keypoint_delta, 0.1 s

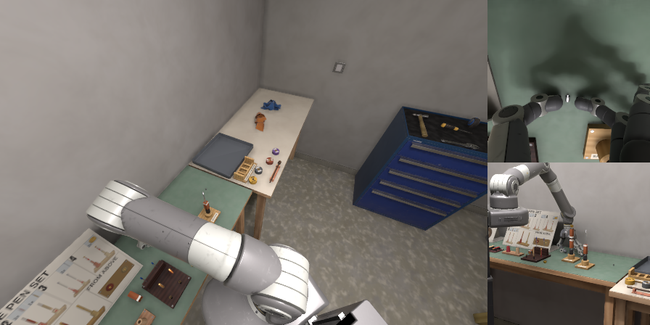R -454 965 388, 1 100 1, 43 -1 90, 19, tips 0 -22 158, 30 122 159, 0 20 160, -30 124 157. Base. Camera 1834, 0 73 69, 100 0 0

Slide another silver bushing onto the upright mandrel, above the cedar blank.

R500506500502500504498500496t500499499i500504496m500500500r500500500 B500500500
